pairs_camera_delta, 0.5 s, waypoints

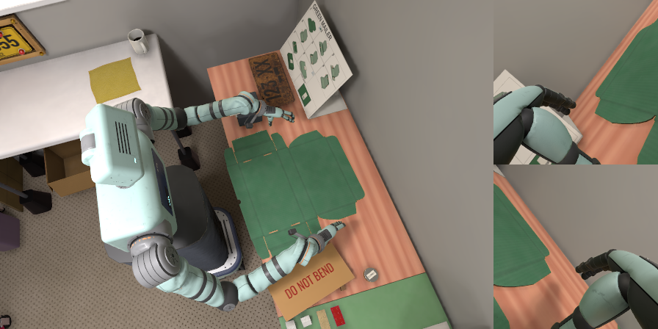R 307 248 1231, 34 20 92, 78 -60 -16, 81, tips 13 -10 103, 18 89 104, 3 90 105. L 147 -180 1421, 39 36 85, -92 14 36, 81, tips 13 10 103, 18 -89 104, 3 -90 105. Base. Camera 2202, -5 -39 -92

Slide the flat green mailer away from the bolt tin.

R: position x=+2 y=+12 z=+30 rotation rx=+0.1 ry=+0.0 rz=+0.0 index index_x=+0 index_y=+0 index_z=+0 | L: position x=+2 y=+12 z=+29 rotation rx=+0.0 ry=+0.1 rz=+0.0 | base forward=+0 left=+0 turn_left=+0.0
